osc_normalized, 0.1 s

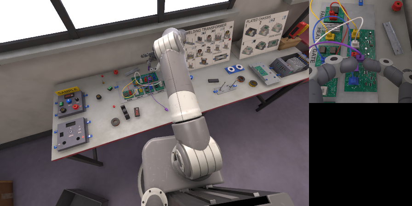R 716 90 125, -13 70 -70, 98 18 0, 7, tips 0 -17 158, 30 108 170, 0 14 160, -30 95 176. Base. Camera 6 148 853, 49 -7 -87, -13 -99 0

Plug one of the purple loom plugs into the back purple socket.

[0.002, 0.000, -0.025, 0.000, 0.000, 0.000, 1.00, 0.000, -0.012, 0.008, 0.000, 0.000, 0.000, 0.000, 0.018, 0.009, 0.000, -0.007, 0.009, 0.000, 0.000, 0.000]
